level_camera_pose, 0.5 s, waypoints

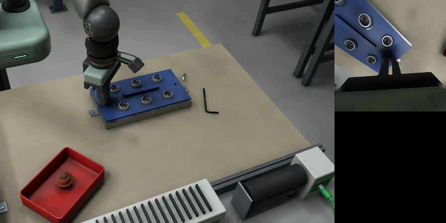R -95 709 722, 0 100 0, -31 0 -95, 8. Camera 751, 7 71 70, 100 -9 0
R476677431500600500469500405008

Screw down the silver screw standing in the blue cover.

R476677431500600500491500400023
